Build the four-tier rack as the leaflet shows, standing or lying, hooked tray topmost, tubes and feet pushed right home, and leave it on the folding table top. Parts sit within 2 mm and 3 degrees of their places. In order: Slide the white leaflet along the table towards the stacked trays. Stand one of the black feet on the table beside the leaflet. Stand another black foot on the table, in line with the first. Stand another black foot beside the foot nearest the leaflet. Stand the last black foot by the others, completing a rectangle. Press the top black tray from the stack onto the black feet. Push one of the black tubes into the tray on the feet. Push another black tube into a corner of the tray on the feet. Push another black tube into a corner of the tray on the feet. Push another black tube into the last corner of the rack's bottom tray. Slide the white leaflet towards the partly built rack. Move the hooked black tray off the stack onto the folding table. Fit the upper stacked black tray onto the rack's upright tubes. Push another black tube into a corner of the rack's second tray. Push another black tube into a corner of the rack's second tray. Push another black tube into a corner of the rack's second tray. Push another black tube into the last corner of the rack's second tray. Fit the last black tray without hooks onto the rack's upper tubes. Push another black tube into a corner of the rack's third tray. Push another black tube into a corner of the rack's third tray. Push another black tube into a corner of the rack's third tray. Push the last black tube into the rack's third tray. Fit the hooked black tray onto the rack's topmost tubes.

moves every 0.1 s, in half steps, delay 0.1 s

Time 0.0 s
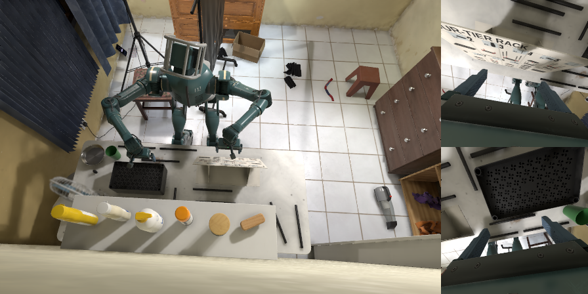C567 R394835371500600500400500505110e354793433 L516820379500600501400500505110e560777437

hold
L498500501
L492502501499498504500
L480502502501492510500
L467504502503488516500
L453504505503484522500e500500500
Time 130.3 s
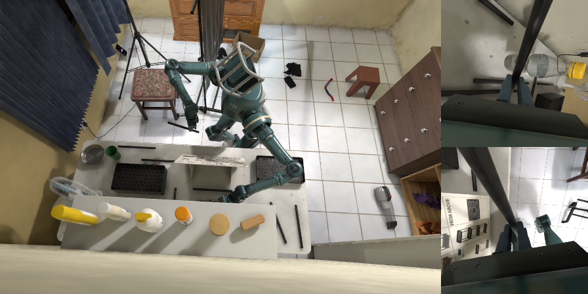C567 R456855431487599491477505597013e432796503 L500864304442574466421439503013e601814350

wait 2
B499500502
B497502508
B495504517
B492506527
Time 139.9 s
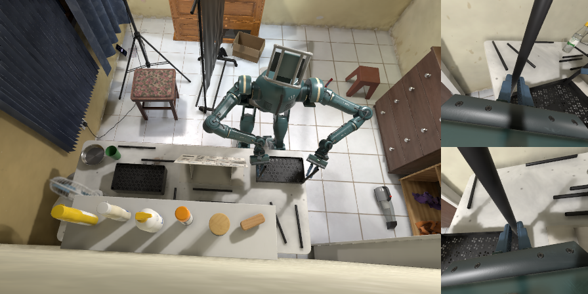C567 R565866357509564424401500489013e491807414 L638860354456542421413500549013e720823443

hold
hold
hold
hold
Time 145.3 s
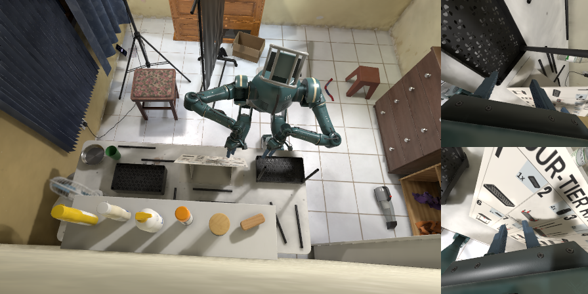C567 R518849384484590460433460437032e463794443 L576861387459579454431440459068e671835404

B499476499
B499474499
B500472499
B500470499
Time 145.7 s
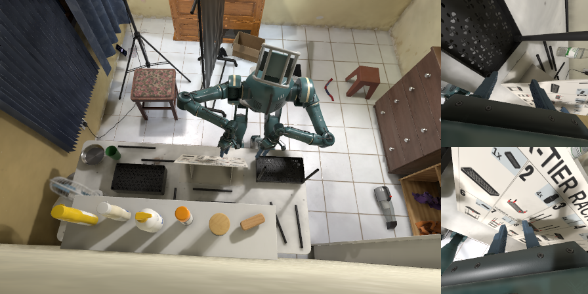C567 R508849385483590460433460437032e452794444 L565861387459579454431440460068e660835405

B500469499
B499467499
B499465499
B500464498
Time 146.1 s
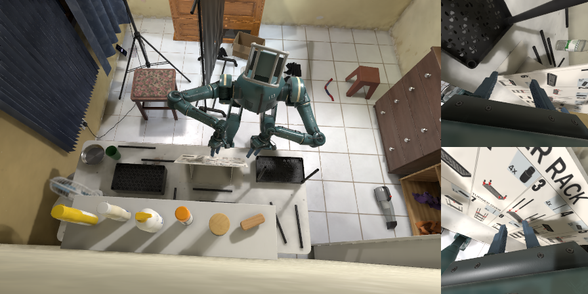C567 R493849386483590460433460438032e439794445 L551861388459579454431440460068e646835405

B500463498
B500462499
B499461499
B499461499
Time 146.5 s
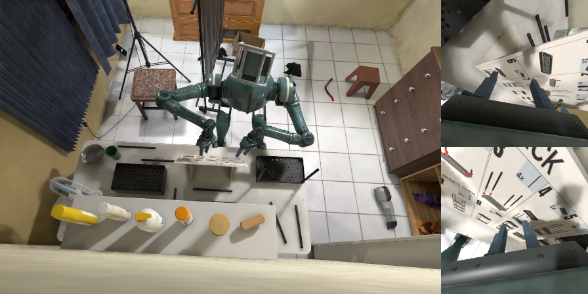C567 R477849387483590460433460438032e422794447 L534861389458579454430440460068e629835406

B500461498
B500461498
B500462499
B499462499
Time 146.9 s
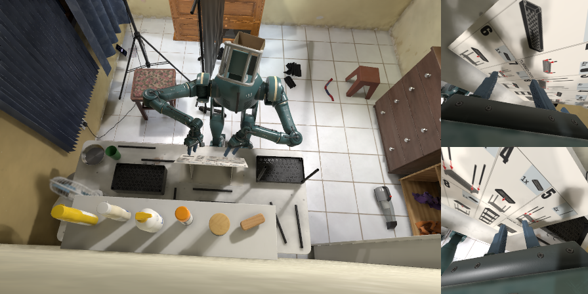C567 R459849388483590460432460438032e404794448 L516861390458579455430440461068e612835406

B499463499
B500464498
B500465498
B500466499
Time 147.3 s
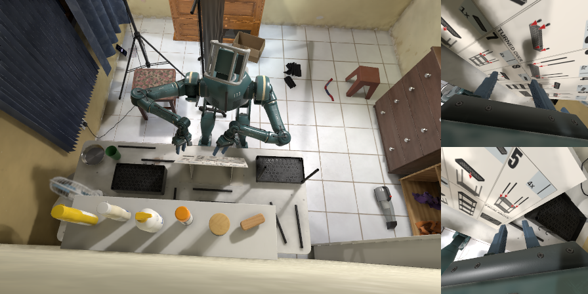C567 R442849389483590460432460439032e388794450 L499861391458579455430440461068e595835407

B499468499
B499470499
B500471499
B500473499
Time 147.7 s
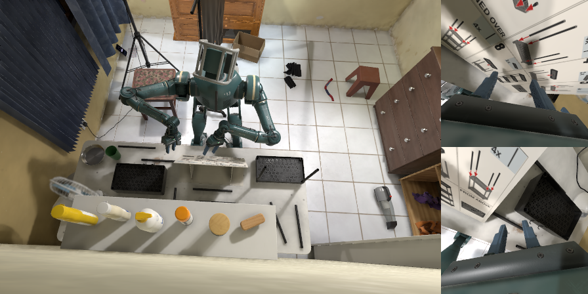C567 R427849391483590461432460439032e373794451 L485861392458579455430440461068e580835408

B500476499
B500479499
B500481500
B500483500
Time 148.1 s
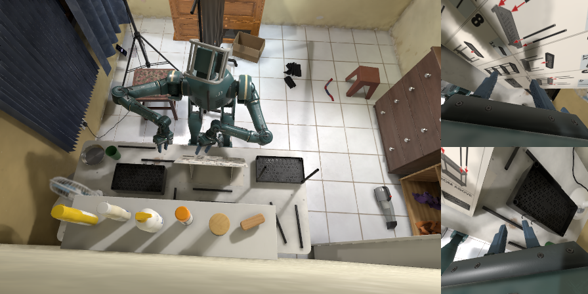C567 R416849391483590461432460439032e362794452 L473861392458579455430440461068e569835408

B500486499
B500489499
B500492500
B500495500
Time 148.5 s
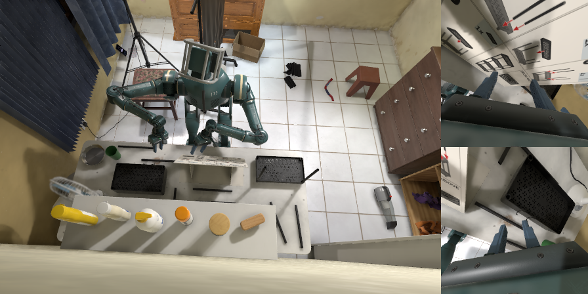C567 R409849392483590461431460439032e356794453 L467861393458579455430440461068e562835408

B499497500
hold
hold
hold
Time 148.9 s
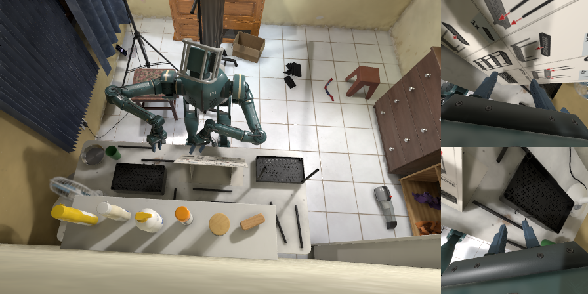C567 R408849392483590461431460439032e354794453 L465861393458579455430440461068e561835408

R491504505506496504500 L492500507507494502500
R478510509511490509500 L480500517516488505500
R461518517516486511500 L464502526521484508500
R449526523519484513500 L453502530524480509500
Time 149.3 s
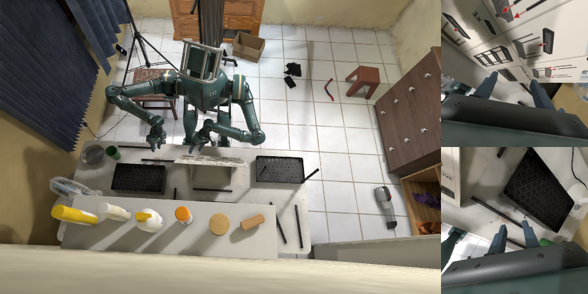C567 R406850393481591464435460435032e354795454 L464861395458581458433442455068e558836408

R439528526520482515500 L444504529526480508500
R437530525520482515500 L439508526528480508500
R437530527520482515500 L437512521526480508500e438516497
R433532528520482515500 L435516515527480510500e439514501
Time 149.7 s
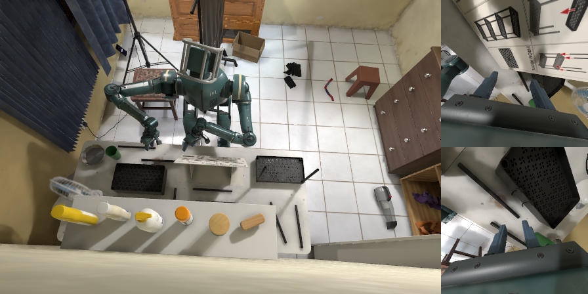C567 R393856399475593474449465422032e350800461 L452862401459585468444449434068e544840406

R433532528520484515500 L432518512527480510500
R433534528522484516500 L431520508527480510500
R433534526520482517500 L429524502526480508500
R433534526520482515500 L428526498526480508500
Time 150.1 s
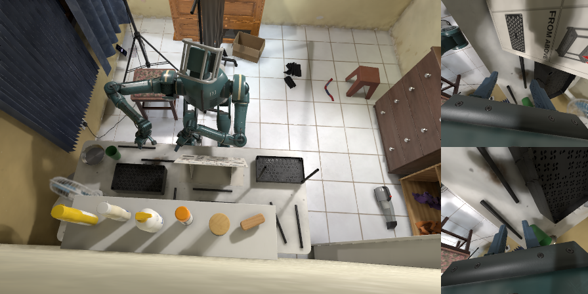C567 R379863405468594485463473411032e347805468 L437866404457588480459461417068e530844407

R435536526520484515500 L428530492527480510500
R437538525520484515500 L429534488527478510500
R437540525520482515500 L429538481526478508500e446510520
R439542524520482515500 L430540479524480509500
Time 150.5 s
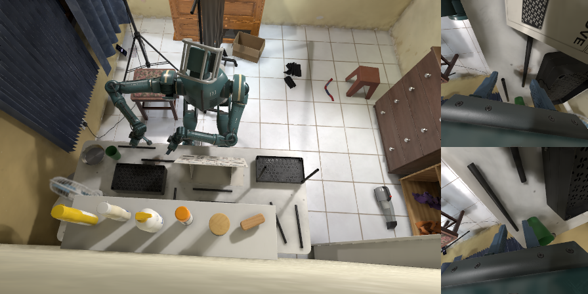C567 R364871411459591495478484404032e345810475 L421873403454588491476478406068e517849412

R446544522518484515500 L438542476522482510500
R459544516514486512500 L448540477520484508500
R474538511511490509500 L465532482515488508500
R485530507508494506500 L480526490510492505500
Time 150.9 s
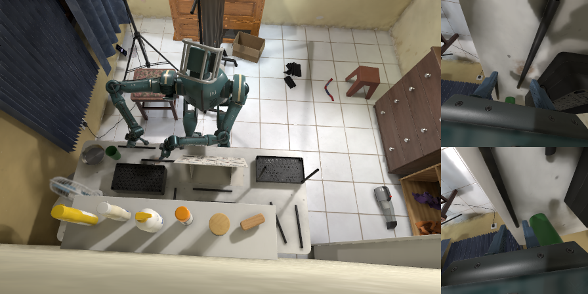C567 R352881416450587501492496400032e344813478 L407882398449586500490494401068e506850417

R494516502503496503500e498508494 L494514494505494503500
R500508500e499508498 L497506497
R501504502500500500500e499504498 L499502498
R500500500e499500498
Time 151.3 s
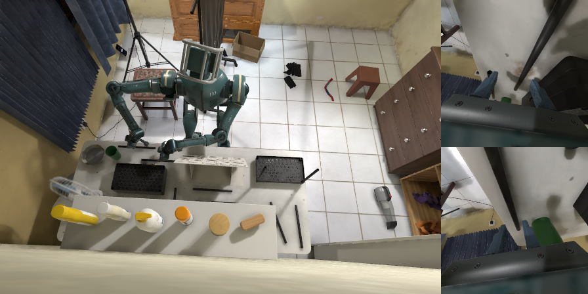C567 R350885417447585503495500400032e344814477 L404886396448585502495500400068e503851419

Re499500498
hold
hold
hold
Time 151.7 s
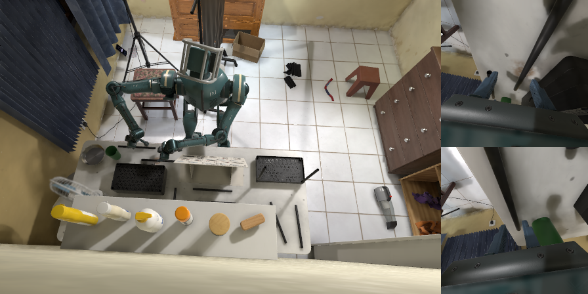C567 R350885417447585503495500400032e344814476 L404886396447585502495499400068e503851419

R502516499 L501516496501500502500
R502532499500502500500 L502532493
R502534499 L503534495
R500528500 L499526498
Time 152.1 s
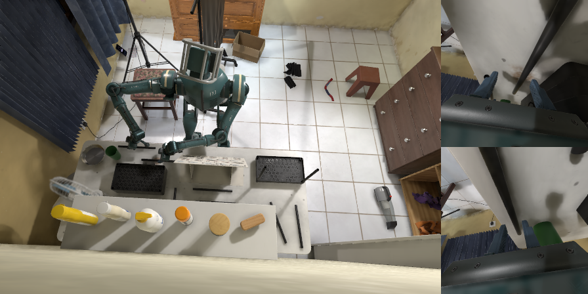C567 R351890416447585503494500400032e345815475 L404891395447585502495500400068e504853419

R500520500 L500520500
R500514500 L500514500
R500506500 L500508500
hold
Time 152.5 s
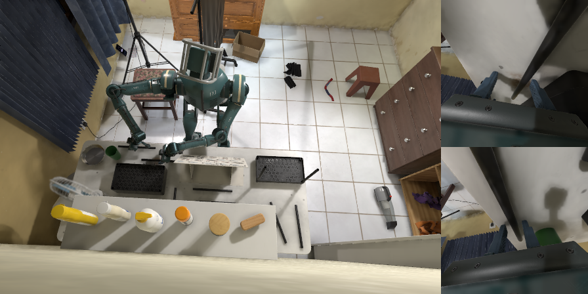C567 R351894417447585503494500400032e345815473 L404894395447585502495500400068e503855421

hold
R500500500500500500468 L500502500502500499460
L500502500502500499460
L500502500500500500460
L499502503500500500460
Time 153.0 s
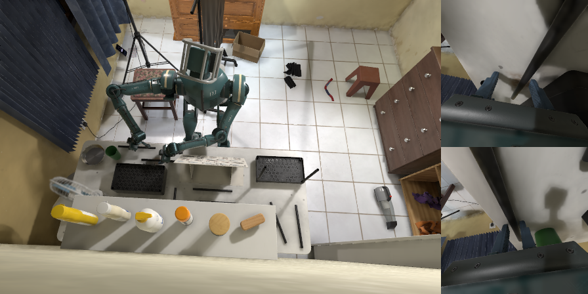C567 R351894416447585503494500400018e345815472 L404894395447585502495500400060e503854421

L499502503502500499460
L500502500502500499460
L501502502500500500467
hold
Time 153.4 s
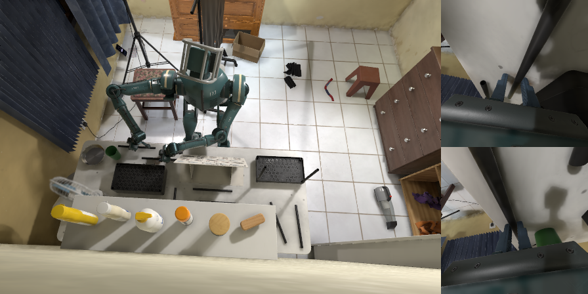C567 R351894416447585503494500400013e345815472 L404894395447585502495500400024e503854421

hold
hold
R500496500 L498496501
R500484500 L498486501
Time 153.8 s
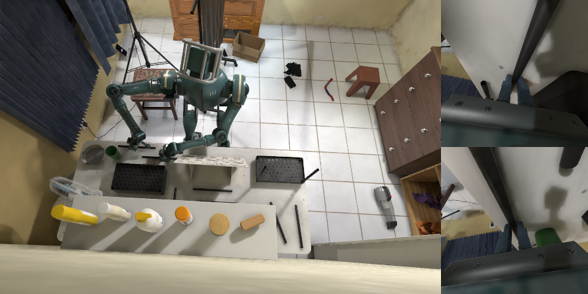C567 R351894417447585503494500400013e345815473 L405894395447585502495499400013e504855421

R500482500 L500482500
hold
L499498498
hold
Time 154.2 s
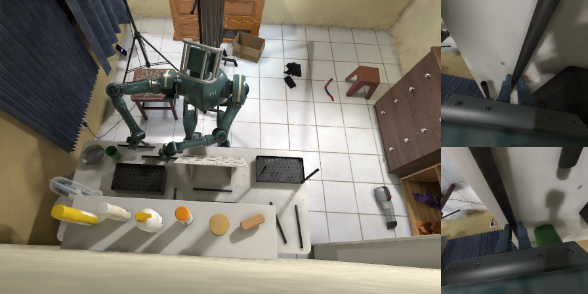C567 R351891417447585503494500400013e345815474 L404892396447585502495500400013e503854420

L500498500
R500484500 L500484500e501488491
R500458500 L500458500
R502436499 L500440506499502498500
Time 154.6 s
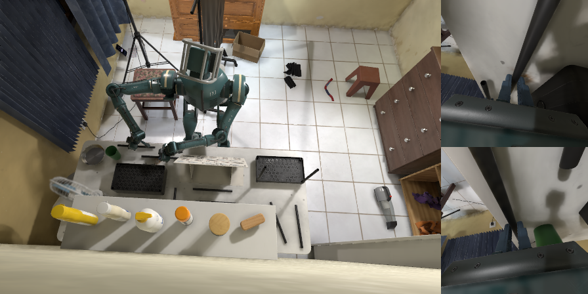C567 R351890416447585503494500400013e345815474 L404890395447585502495500400013e504853419

R504426501497502499500 L497436516495506497500
R508416499495504497500 L494432525491508497500
R512404498494504496500 L496424533488510496500
R516396497494504496500 L501418535486514496500e492458484
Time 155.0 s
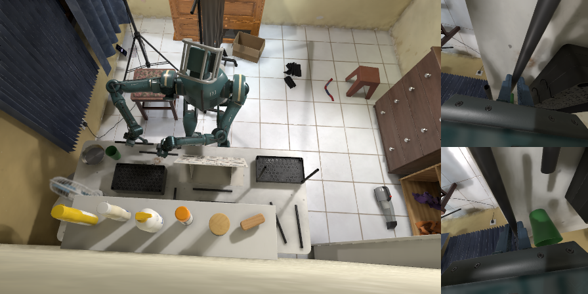C567 R352874416448586502493498400013e344814479 L404877399448585501492496400013e502847417

R520396496492506494500 L505418536484514495500
R522398495492506494500 L513418534483514493500
R523398494492506494500 L519418532483518493500
R522412495492504496500e506468485 L521430527484516495500
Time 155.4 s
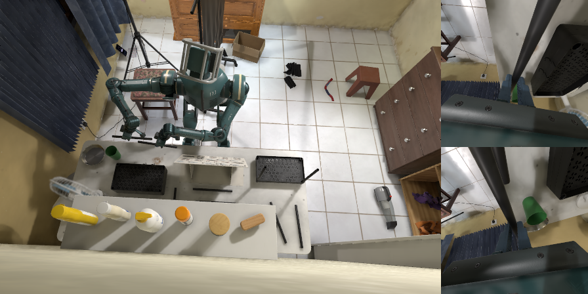C567 R356851416452588498489492401013e344812480 L405858406451587495481484403013e501838414

R517436494495504497500e505458490 L521450518488512496500
R513450496495504497500e504464494 L518464511491510497500
R511456496495504497500e504468499 L518468509491508497500
R513454496494504496500e506462500 L520468510491508497500
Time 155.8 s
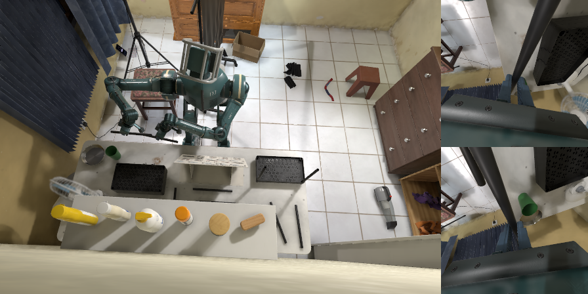C567 R360835414455589495486487402013e345804477 L410846411453588491471475408013e502832411

R525436492492504494500e511448496 L537460509485514494500
R536414488489506493500e518436490 L552452506479518494500e537456477
R546406485487508492500e523432486 L568454501477520493500e556446473
R555408482484510489500 L577464496478522490500e559460474
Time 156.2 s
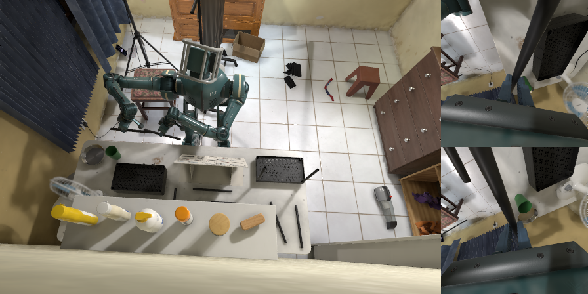C567 R365821413458590491482482403013e348793476 L417837413455588485461466415013e506825408

R566420476481510487500 L583476490480522492500e565482481
R574432469479512486500e529444474 L587486482479520492500e574494482
R587462463476514485500e530458469 L589498477479518492500e580502487
R594494459474514483500e528470470 L588508473480518492500e584512492
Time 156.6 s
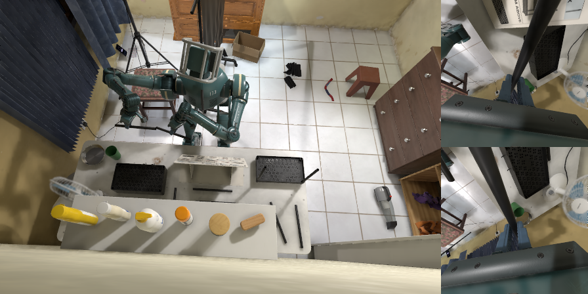C567 R379802407465592481471471409013e354779471 L435831411457587477446454429013e521819403

R591522457474514483500e522476472 L587512469483516493500e589514496
R584550460478512484500e517488469 L584518468484514495500
R574570461480510485500e515496468 L584524466485514494500
R566578464482508489500 L581526465485514494500
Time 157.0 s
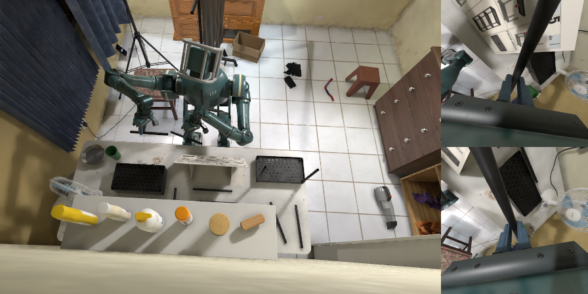C567 R399806398473591468458459419013e360773464 L455833404457585470436448444013e541823402

R560586470484508490500 L581530465485512494500
R554590472486508490500 L579534464487512494500
R544586475486506490500 L568534465488512496500
R537578477487504492500e515510463 L561530467489510497500
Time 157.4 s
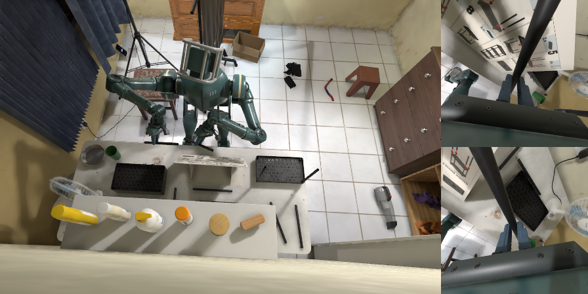C567 R412824391477588459449453428013e363774455 L473840396458583465428445457013e561829407

R527562485489504493500e514506472 L549524476492506496500
R520544489492504494500 L534518482495504497500
R509524495 L518512490
L505504496497502499500
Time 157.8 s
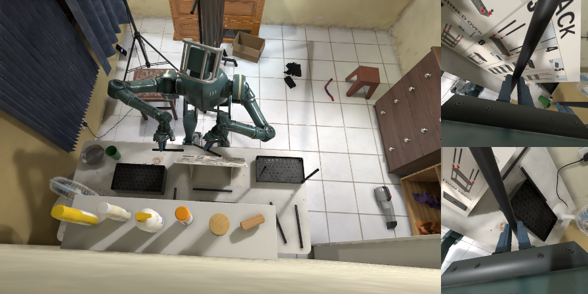C567 R419838387480586452444450434013e366776449 L483845391457582462425444465013e574833414

L500500500
L500500500500500500500
hold
B500503500
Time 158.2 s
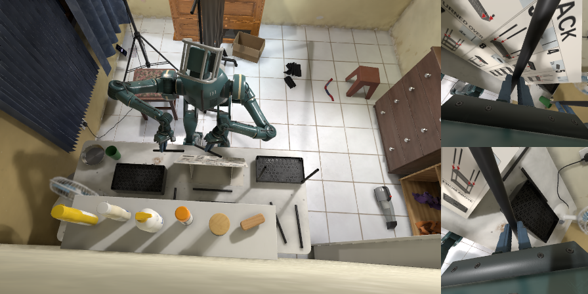C567 R419839387481586452444450434013e366776448 L484846390457582461424444466013e575833415

B499507500
B499513500
B499518501
R502500499 B499523501
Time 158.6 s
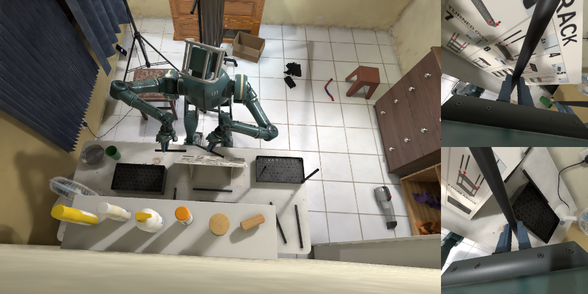C567 R423839387481586452444450434013e369776448 L488846390457582461425444466013e578833415

B498527501
B498531501
B498533501
B498534501
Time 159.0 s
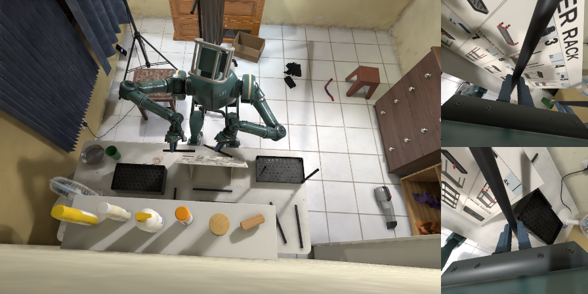C567 R436839387481586452444450434013e381776448 L501846390457582461425444465013e590833415

B497535501
B497536501
B498535501
B498533501
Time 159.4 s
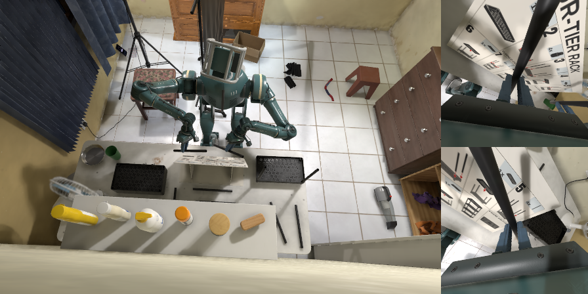C567 R452839387481586452444450434013e397776448 L517846391457582461425444465013e606833416

B498530501
B498526501
R500500500499500498500 B499523501
B499518501
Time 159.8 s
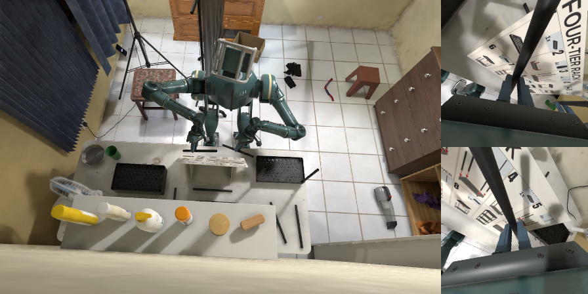C567 R466839387481586452444450433013e410776447 L530846391457582461425444465013e620833416

B499513501
R498500501 B499508500
hold
B499505500
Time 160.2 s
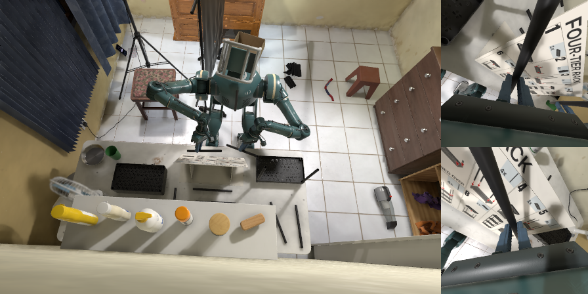C567 R471839387482586452444450434013e416776448 L536846391457582461425444465013e626833417

B497513500
B495521500
B493527500
B493530500
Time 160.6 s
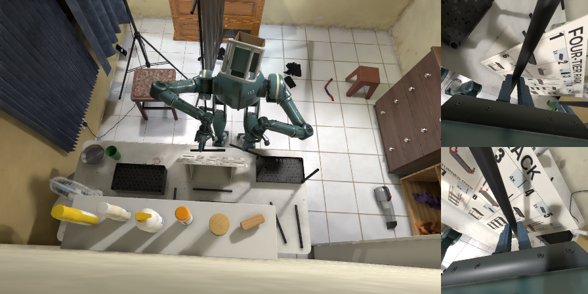C567 R477839388482586452444450433013e421776449 L542846392458582461425444465013e631833417

B493531500
B493529500
B493526500
B495520500
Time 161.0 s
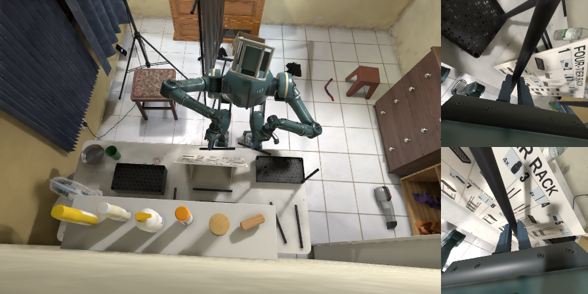C567 R491839391482586452444450433013e435776451 L555846395457582461425444465013e645833420

B497513500
hold
hold
hold
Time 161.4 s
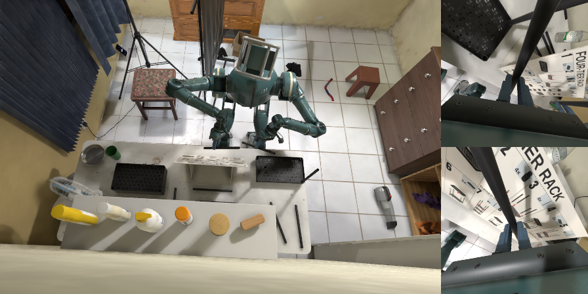C567 R496839392482586452444450434013e441776452 L560846396457582461425444465013e651833421

hold
hold
R513502500498502492500 L515498499492506496500
R530504501493506485500 L531496498486510490500
